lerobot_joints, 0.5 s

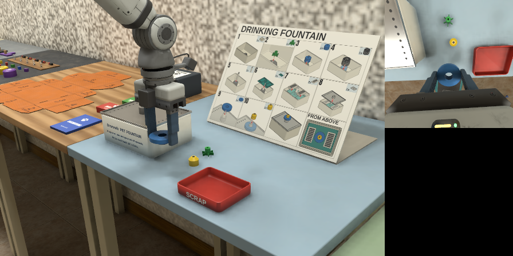R joints -6 29 106 0 46 -5, 571 59 92, -1 0 -100, 19 -98 -1, 57. Torso joints 497. Camera 150 -690 444, 52 77 -37, 82 -57 -6
{"j1.pos": -6.5, "j2.pos": 29.0, "j3.pos": 105.5, "j4.pos": 0.5, "j5.pos": 46.1, "j6.pos": -5.0, "grip.pos": 52, "t1.pos": 496.6}

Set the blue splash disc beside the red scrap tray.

{"j1.pos": -4.4, "j2.pos": 35.0, "j3.pos": 109.2, "j4.pos": 0.2, "j5.pos": 36.4, "j6.pos": -6.9, "grip.pos": 43, "t1.pos": 496.7}
